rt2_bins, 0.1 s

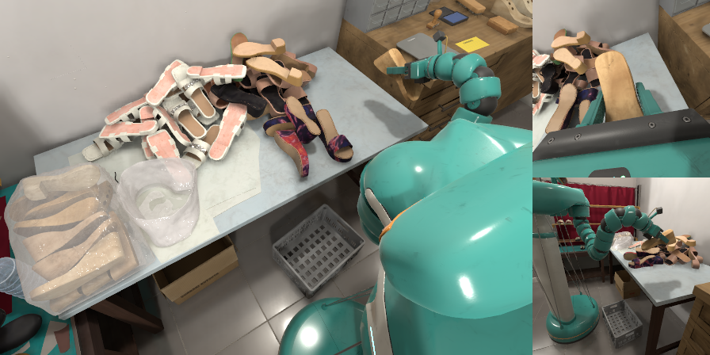R 80 -818 1006, 65 -56 -52, -70 -70 -13, 51. Camera 273 133 1617, 16 -55 -82, -97 -26 -2

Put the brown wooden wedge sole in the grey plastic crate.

0 111 133 120 126 131 124 159
